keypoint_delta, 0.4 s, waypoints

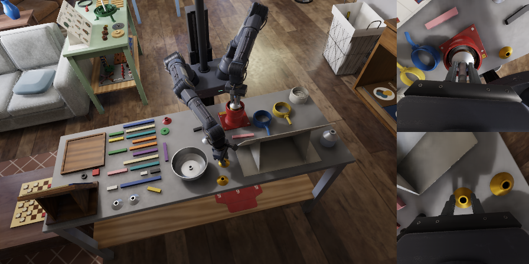R 50 1121 680, 19 98 -9, -40 0 -92, 36. L 128 986 981, 0 100 0, -92 0 40, 25. Base. Camera 1151, -6 78 62, 100 8 0

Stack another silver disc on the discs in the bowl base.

R500500500 L500509501524500489477500509 B500500500
